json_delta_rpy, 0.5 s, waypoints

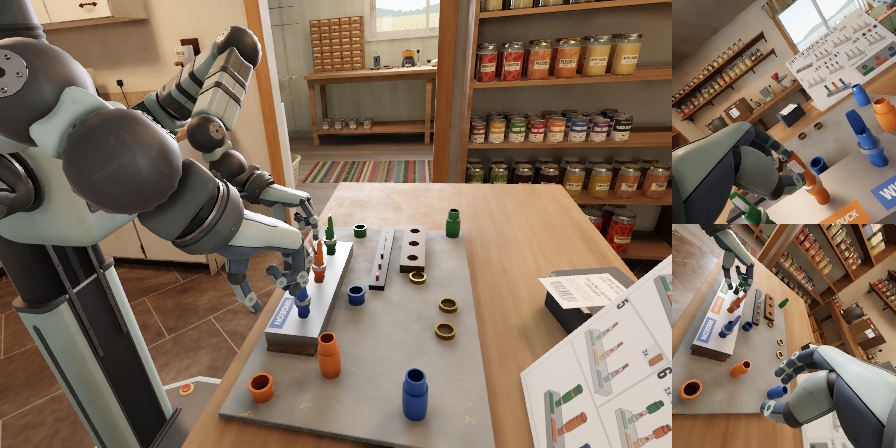R 563 -271 218, -2 2 -100, 58 81 0, 31, tips 12 18 104, 20 61 105, 5 62 105, -9 34 55. L 507 2 131, 38 -25 -89, -93 -9 -36, 13, tips 12 -22 105, 12 -58 106, 6 -37 61, -8 -34 55. Base. Camera 717 -565 460, -23 86 -45, 97 22 -8

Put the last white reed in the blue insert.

{"right": {"position": {"x": 0.0, "y": 0.1, "z": 0.0}, "thumb": {"thumb_x": 0.1, "thumb_y": -0.2, "thumb_z": 0.0}, "index": {"index_x": 0.0, "index_y": -0.7, "index_z": 0.0}, "middle": {"middle_x": 0.0, "middle_y": 0.1, "middle_z": 0.0}, "ring": {"ring_x": 0.0, "ring_y": 0.0, "ring_z": 0.1}}, "left": {"position": {"x": -0.8, "y": -0.8, "z": 10.5}, "rotation": {"roll": 2.4, "pitch": -5.1, "yaw": -4.3}, "grip": 0.17, "thumb": {"thumb_x": 0.1, "thumb_y": 0.2, "thumb_z": 0.0}, "index": {"index_x": -0.2, "index_y": 0.0, "index_z": 0.0}, "middle": {"middle_x": 0.0, "middle_y": -0.1, "middle_z": 0.8}, "ring": {"ring_x": 0.0, "ring_y": 0.0, "ring_z": 0.1}}, "base": {"forward": 0.1, "left": 0.0, "turn_left": 0.0}}
